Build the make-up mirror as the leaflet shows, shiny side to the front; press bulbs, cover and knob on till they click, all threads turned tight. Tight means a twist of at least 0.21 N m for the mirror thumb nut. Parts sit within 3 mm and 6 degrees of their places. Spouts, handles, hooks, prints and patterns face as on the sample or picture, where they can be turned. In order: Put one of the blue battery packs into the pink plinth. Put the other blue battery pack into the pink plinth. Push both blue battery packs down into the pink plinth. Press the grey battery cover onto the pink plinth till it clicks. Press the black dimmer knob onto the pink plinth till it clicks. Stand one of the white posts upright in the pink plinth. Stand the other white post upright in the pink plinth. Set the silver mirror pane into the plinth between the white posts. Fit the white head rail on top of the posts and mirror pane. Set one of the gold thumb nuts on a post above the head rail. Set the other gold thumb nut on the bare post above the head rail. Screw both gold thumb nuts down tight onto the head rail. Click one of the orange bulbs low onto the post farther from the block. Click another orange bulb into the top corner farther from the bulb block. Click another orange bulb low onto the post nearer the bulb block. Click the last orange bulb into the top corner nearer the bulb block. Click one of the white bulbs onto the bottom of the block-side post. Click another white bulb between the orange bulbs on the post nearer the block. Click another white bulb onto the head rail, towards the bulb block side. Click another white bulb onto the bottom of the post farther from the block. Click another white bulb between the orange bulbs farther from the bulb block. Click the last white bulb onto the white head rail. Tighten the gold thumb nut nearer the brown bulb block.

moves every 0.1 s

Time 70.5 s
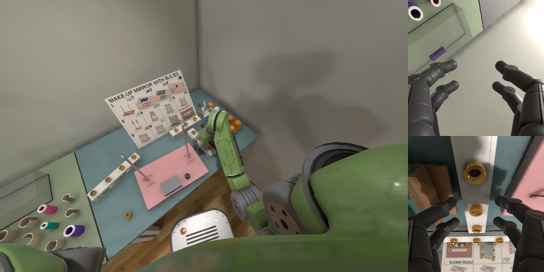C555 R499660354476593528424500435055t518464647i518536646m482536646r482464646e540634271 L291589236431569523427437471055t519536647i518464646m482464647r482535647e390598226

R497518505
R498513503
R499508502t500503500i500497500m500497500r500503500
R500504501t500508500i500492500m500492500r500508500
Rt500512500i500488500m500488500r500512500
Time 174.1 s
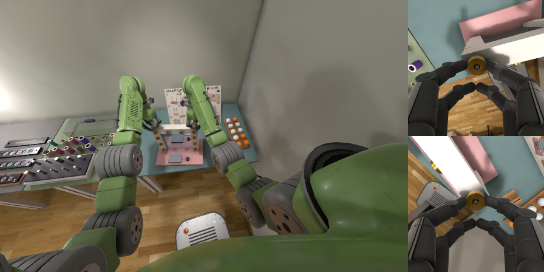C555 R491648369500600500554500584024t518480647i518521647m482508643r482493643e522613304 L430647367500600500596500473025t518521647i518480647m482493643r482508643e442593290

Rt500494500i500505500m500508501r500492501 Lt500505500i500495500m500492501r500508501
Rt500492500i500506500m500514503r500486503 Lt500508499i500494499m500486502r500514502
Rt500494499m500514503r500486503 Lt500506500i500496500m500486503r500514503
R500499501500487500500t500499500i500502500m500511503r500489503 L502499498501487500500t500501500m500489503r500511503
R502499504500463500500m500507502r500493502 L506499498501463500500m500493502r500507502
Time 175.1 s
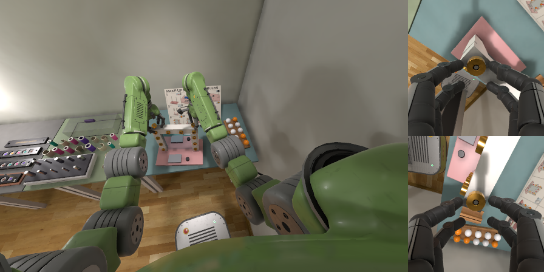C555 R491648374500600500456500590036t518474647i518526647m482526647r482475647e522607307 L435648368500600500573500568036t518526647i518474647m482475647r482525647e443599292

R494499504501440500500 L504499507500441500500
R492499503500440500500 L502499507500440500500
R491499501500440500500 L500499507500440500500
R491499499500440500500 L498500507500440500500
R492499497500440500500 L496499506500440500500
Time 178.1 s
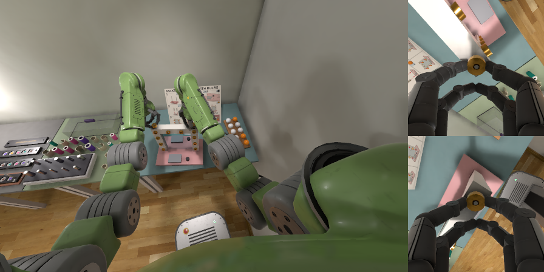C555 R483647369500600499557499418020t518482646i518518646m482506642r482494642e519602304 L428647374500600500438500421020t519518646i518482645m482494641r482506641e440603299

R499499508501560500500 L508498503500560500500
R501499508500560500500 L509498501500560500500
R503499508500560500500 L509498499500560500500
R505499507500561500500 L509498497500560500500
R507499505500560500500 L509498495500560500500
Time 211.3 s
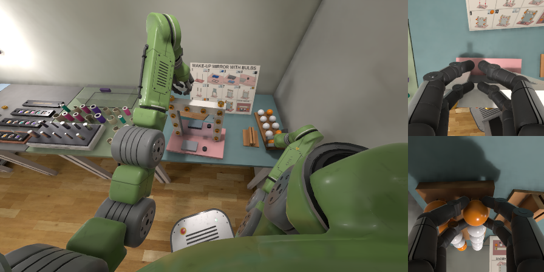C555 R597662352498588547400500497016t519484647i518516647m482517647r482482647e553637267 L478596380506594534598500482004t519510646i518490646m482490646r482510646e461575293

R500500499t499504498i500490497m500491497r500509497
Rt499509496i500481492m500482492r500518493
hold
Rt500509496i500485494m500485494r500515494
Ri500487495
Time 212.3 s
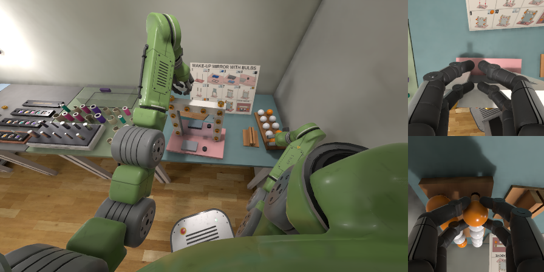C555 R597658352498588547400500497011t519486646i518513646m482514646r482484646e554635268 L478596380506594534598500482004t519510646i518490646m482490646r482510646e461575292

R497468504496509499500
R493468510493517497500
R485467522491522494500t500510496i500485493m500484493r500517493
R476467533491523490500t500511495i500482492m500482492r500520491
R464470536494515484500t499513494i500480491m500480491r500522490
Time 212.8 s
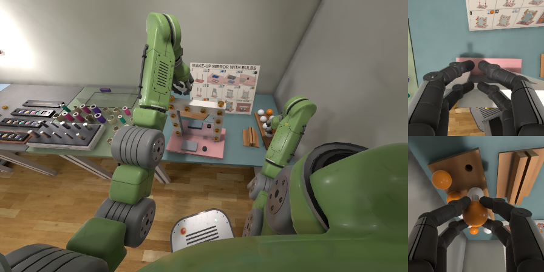C555 R593643359515592536403507522011t519486645i518513645m482514645r482484646e555627281 L478596380506594534598500482004t519510646i518490646m482490646r482510646e461575293

R454476530497503479500
R447484511500491474500i500481491
R445491492502482472500
R446498475502476472500
R448502465502474473500
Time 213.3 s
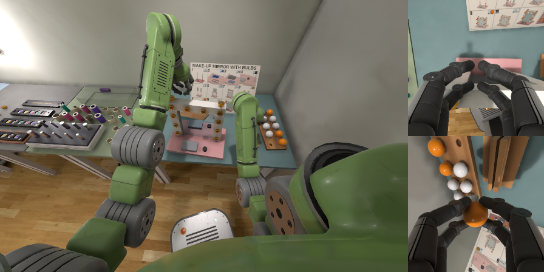C555 R568634366550578538414548514010t519486645i518512645m482514645r482484646e542629274 L478596380506594533598500482004t519510646i518490646m482490646r482510646e462574292

R448506461501473474500e506514438
R448508460501474475500e518508445 L500500500
R448508461501475477500e526504457
R446509463501475477500e530501472
R445509466501476478500e527499488
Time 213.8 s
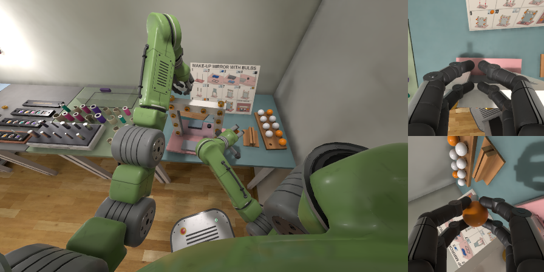C555 R537637345554548569451585479010t519486645i518512645m482514645r482484646e552633249 L478596380506594533598500482004t519510646i518490646m482490646r482510646e462575293

R443508469502476479500e520499500
R442508475502476480500e509501509
R440507480501477480500
R438507486501477481500
R437506492501477482500
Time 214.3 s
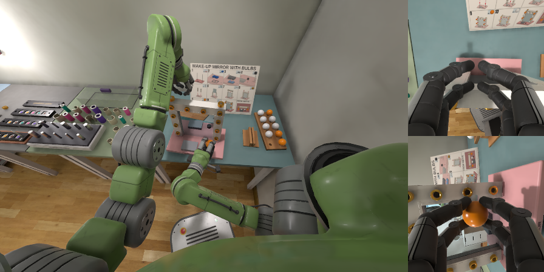C555 R504640334534528590496596472010t519486645i518512645m482514645r482484646e555634253 L478597380506594534598500482004t519510646i518490646m482490646r482510646e462575293

R438504500500477483500
R439503508500476484500
R441503517500475485500
R445502524500474486500
R457501529499475488500
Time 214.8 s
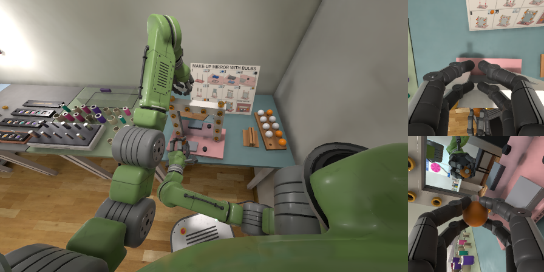C555 R471641340500521598535592480010t519486645i518512645m482514645r482484646e545636257 L478597380506594534598500482004t519510646i518490646m482490646r482510646e462575293

R470500530499477490500
R484500523499482493500
R494500515500488496500
R500500507500494498500
hold
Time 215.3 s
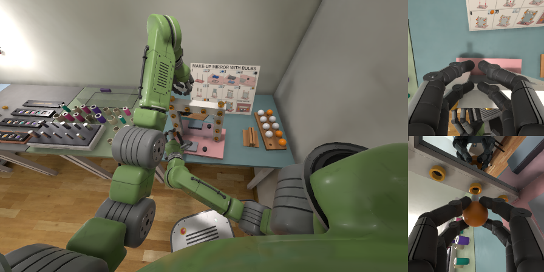C555 R462641351477523594550586491010t519486645i518512645m482514645r482484646e545636257 L478597380506594534598500482004t519510646i518490646m482490646r482510646e462575293

R501500500500499500500
hold
hold
hold
hold
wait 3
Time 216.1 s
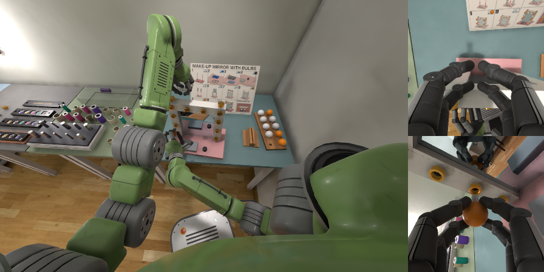C555 R462641351476523594550586491010t519486645i518512645m482514645r482484646e545636257 L478597380506594534598500482004t519510646i518490646m482490646r482510646e462575293

R500499504498500500500 L499502497
R500499508496500501500 L499506496
R500499509496501501500 L499508495
R501499509497501500500 L499509495
R501500508498500500500 L499508496
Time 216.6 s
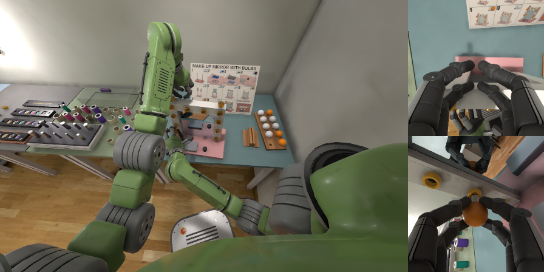C555 R463641355477528593549586486010t519486645i518512645m482514645r482484646e543635258 L478601379506594534598500482004t519510646i518490646m482490646r482510646e462578291

R501500505 L499507497
R501499502
hold
L499503497m500499500
Lm500499501r500501501
Lm500498501
Rt499512495i500482492m500480491
hold
R499500498
Lm500498501
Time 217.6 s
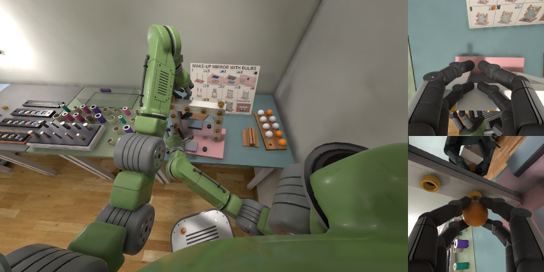C555 R463641356476529593549586486010t519486645i518512645m482514645r482484646e542635258 L478601378506594534598500482004t519510646i518490646m482490646r482510647e461579290

hold
Lr500502500
Lm500497501
hold
R499499500t499519491i500473486m500471484r500531483 L500505497r500502501
R500499502t499522488i500469482m500467480r500535479 L499508496
R501499505i500468482m500466480 L499509496
R501499507
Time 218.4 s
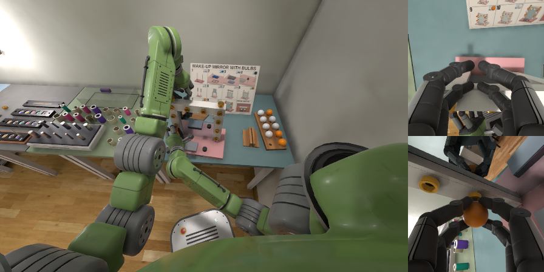C555 R463641358476529593549586486006t520489644i518511645m482513645r482485645e542635259 L478602379506594535598500482004t519510646i518490646m482490646r482510646e461580290

R501499509i500468480m500467480r500534480
R502499511 Lr500503502
R502499512
hold
hold
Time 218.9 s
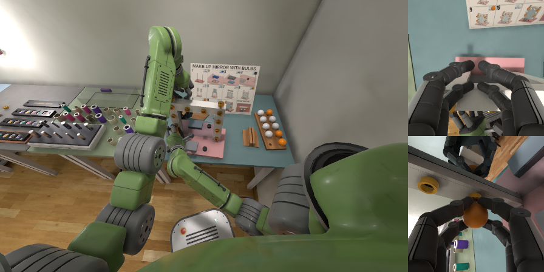C555 R463642359475529592549586486004t520490643i518510644m482513644r482485644e542635260 L478602379506594535598500482004t519510646i518490646m482490646r482510647e461580292

R500499505t499516492i500473484m500471484r500531484 L499505497
R499499501t499504498i500488495m500486494r500516494 L499502497
R499499500t499491502i500507501m500505500r500498500 L499502497m500497501
Rt499486503i500514502m500512502r500491502
Rt499485503i500516502m500514502r500490502
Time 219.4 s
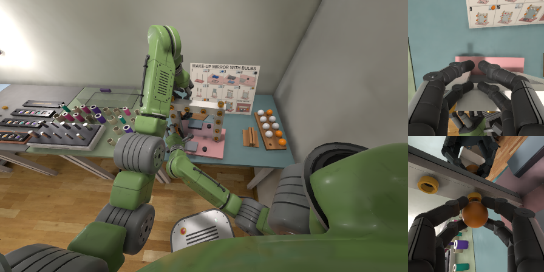C555 R462641358476529593549586486022t519480646i518518645m482519645r482480646e542635259 L478601379506594534598500482004t519510646i518490646m482489647r482510647e461579291

Rt499489502i500515502m500513502r500490502
R501498496t499497501i500506501m500505501r500495501
R502497491t499501500i500500501m500500501r500499500
R503495484i500497500m500498500r500501500
R505493478
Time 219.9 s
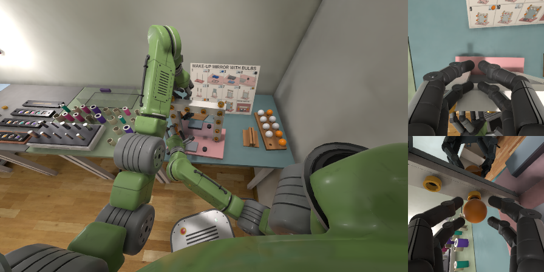C555 R464640354476529593549586486035t518475647i518526647m482526647r482474647e543635257 L478602378506594534598500482004t519510646i518490646m482489647r482511647e461579290

R510491469499503501500
R517490462498506503500r500501500
R531492462495513510500
R544496466492521517500 Lr500502500
R552499475490526523500
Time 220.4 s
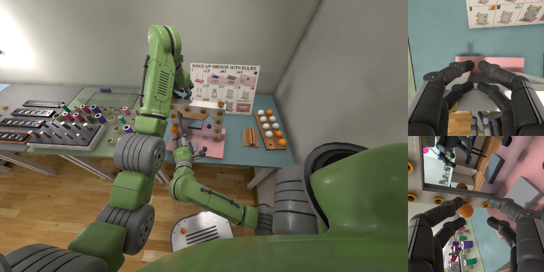C555 R480637336491535593527591469034t518475647i518525647m482525647r482475647e555633253 L478602378506594534598500482004t519510646i518490646m482489647r482510647e461580290

R555502485490529526500
R555504493492531527500
R553504499495533527500
R552504504498534527500
R552503507500535526500 Lm500498501
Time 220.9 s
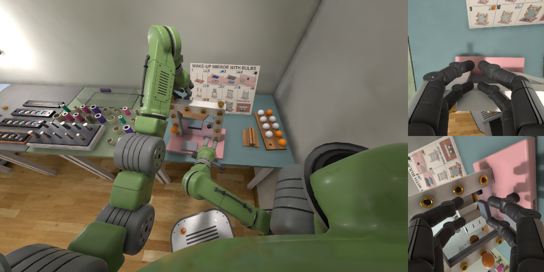C555 R510640335522548585460584463034t518475647i518525647m482525647r482475647e562633248 L477602378506594534598500482004t519510646i518490646m482489647r482510646e461580290

R551502510503535525500
R550502512505536524500
R550501514508536524500
R550499517510536523500
R549498519511536522500
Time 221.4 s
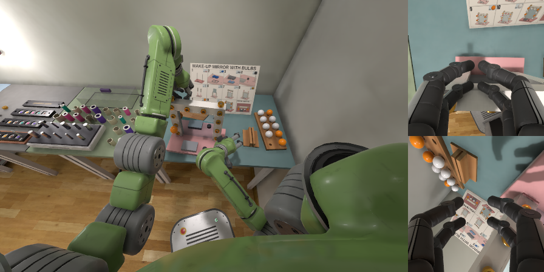C555 R538641342549554568418556514034t518475647i518525647m482525647r482475647e555635245 L477602379506594534598500482004t519510646i518490646m482489647r482511646e461580290

R549497520512537522500
R550497520514537521500
R551496521514537519500 Lr500502501
R551496522514537519500
R552496523514537518500 Lm500498500
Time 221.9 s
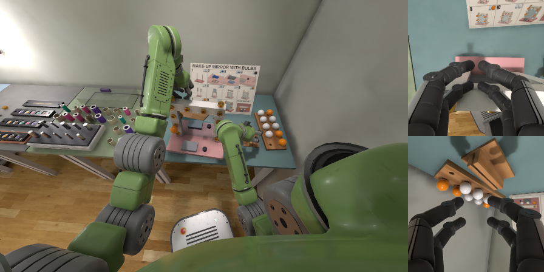C555 R565640353565563543436515575034t518475647i518525647m482525647r482475647e544638259 L478602378506594534598500482004t519510646i518490646m482489647r482511647e461580290

R554498524512537517500
R555500524510537517500
R557505523506534517500
R558510521502530518500 Lm500498501
R551516515498521517500
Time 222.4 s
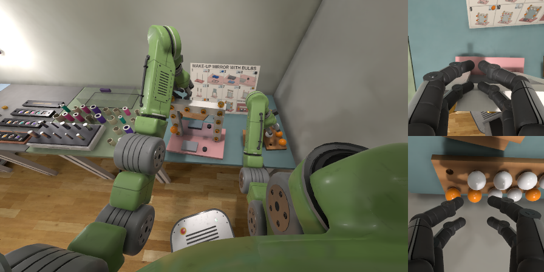C555 R595644365559580511490494599034t518475647i518525647m482525647r482475647e548631288 L478602378506594534598500482004t519510646i518490646m482489646r482511647e461580290

R540520510496512515500
R527518505495504511500
R516512501496500507500
R507506499
R502502499500500501500
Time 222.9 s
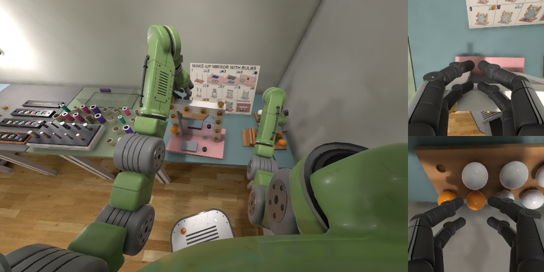C555 R605652367547588501496500600034t518475647i518525647m482525647r482475647e556627297 L477602378506594534598500482004t519510646i518490646m482489647r482510647e461580290

hold
Lm500499501
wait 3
Lm500499500
hold
hold
R501501498
R504505498
R507510498
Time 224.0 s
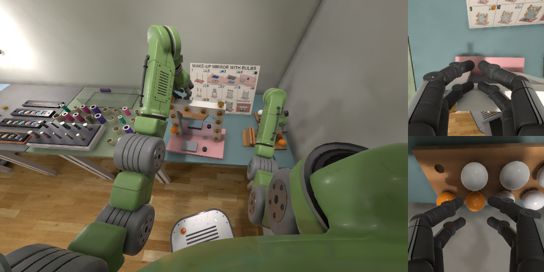C555 R606654367547588501497500600034t518475647i518525647m482525647r482475647e557628297 L477602378506594534598500482004t519510646i518490646m482490647r482511647e461580290

R508514499
R508516499
R508515499t500503500i500497500m500497500r500503500
R506510498t500508500i500491500m500491500r500509500
R503506498i500494500m500494500r500506500
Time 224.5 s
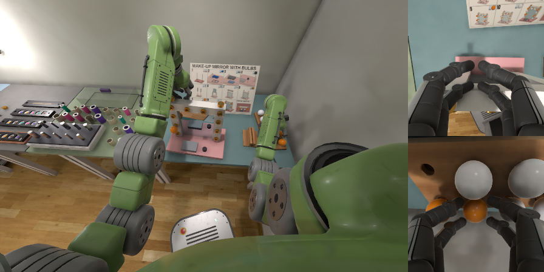C555 R610662367547588501497500600029t518478647i518523647m482523647r482477647e558630296 L477602378506594534598500482004t519510646i518490646m482489647r482511647e461580290

R501502498t500505499i500492498m500492498r500508498
R500500499t500502500i500498500m500498500r500502500
Rt500505500i500495500m500495500r500505500
Rt500502499i500497499m500497499r500503499
Rt500508497i500488495m500488495r500512495
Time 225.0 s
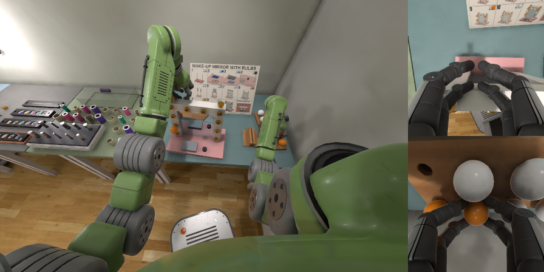C555 R610663367547588501497500600017t518484647i518517647m482517647r482483647e558631296 L477602378506594534598500482004t519510646i518490646m482489647r482511647e461580290

R500499498t500512494i500480491m500480491r500520491 Lr500501500
Rt500514494i500480491m500479491r500522490
Rr500520491
Rm500482492
hold
R499498499
R499494499
